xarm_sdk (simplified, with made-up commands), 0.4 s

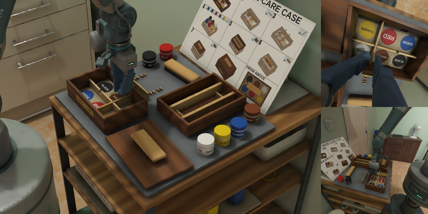R 365 -296 86, 4 3 -100, 77 63 5, 13. Base. Camera -856 -491 1035, 77 5 -64, 7 -100 0
arm.set_servo_cartesian([364.9, -296.1, 86.2, 177.3, 0.2, 129.2])
arm.set_gripper_position(123)
base.move(0.0, 0.0, 0.0)

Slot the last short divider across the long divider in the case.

arm.set_servo_cartesian([383.6, -299.0, 110.5, 177.8, 0.2, 144.6])
base.move(0.1, 0.0, 0.0)
